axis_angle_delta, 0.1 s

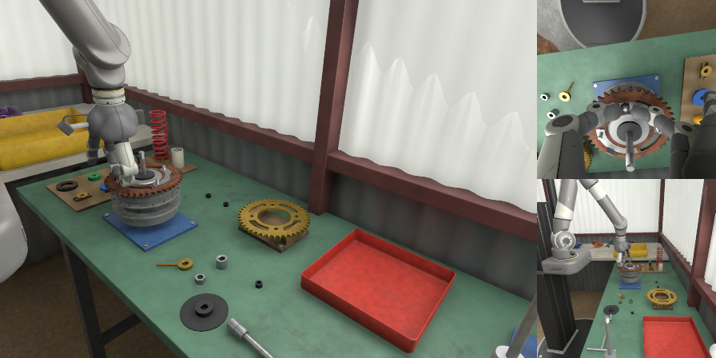R 378 164 881, 0 0 -100, 5 100 0, 13, tips 0 -20 158, 30 121 159, 0 17 160, -30 122 159. Base. Camera 140 -581 1243, 61 66 -44, 75 -66 5

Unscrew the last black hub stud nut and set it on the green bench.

position: 0.0 0.0 0.0; rotation: 0.00 0.00 -1.00 25.5; gripper: 1.4; thumb: 0.0 0.0 0.0; index: 0.0 0.3 -0.2; middle: 0.0 -0.1 0.0; ring: 0.0 0.2 -0.2
base: 0.0 0.0 0.0
